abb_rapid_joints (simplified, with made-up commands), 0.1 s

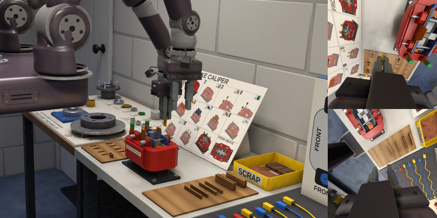R joints 0 13 35 105 0 26 -70, 393 -192 256, 1 0 -100, 94 -34 1, 28. L joints -14 57 14 76 -1 33 -75, 522 75 145, 1 1 -100, -100 0 -1, 9. Torso joints 853. Base. Camera -314 -1185 557, 53 81 -25, 84 -54 4
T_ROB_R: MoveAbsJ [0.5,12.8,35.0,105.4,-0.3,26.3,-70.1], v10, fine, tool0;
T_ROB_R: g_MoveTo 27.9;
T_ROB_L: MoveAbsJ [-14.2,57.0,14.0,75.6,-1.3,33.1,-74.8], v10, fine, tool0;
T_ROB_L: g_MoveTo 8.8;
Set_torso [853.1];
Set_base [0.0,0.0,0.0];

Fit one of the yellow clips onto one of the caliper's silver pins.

T_ROB_R: MoveAbsJ [0.5,12.7,35.0,105.4,-0.3,26.3,-70.2], v10, fine, tool0;
T_ROB_L: MoveAbsJ [-20.6,53.6,14.8,78.5,-0.6,33.1,-69.0], v300, fine, tool0;
T_ROB_L: g_MoveTo 0.0;
Set_base [-0.2,0.0,0.0];
